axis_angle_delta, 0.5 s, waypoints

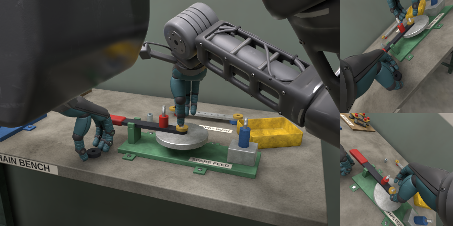R 453 -65 95, 0 0 -100, 95 30 0, 37, tips 15 21 124, 21 73 125, 4 73 125, -12 74 122. L 372 105 16, -1 0 -100, -95 30 1, 41, tips 15 -19 124, 21 -74 125, 4 -75 125, -13 -75 121. Base. Camera -218 -278 383, 87 31 -38, 34 -94 1

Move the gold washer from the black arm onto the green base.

right position: 0.1 -0.1 -1.4; gripper: 3.8; thumb: 0.0 0.0 0.0; middle: 0.0 0.0 0.0; ring: 0.0 -0.1 0.0
left position: 0.0 0.0 2.3; gripper: 4.2; thumb: 0.0 0.1 0.0; index: 0.0 -0.2 0.0; middle: 0.0 -0.1 0.0; ring: 0.0 -0.1 0.0
base: 0.0 0.0 0.0
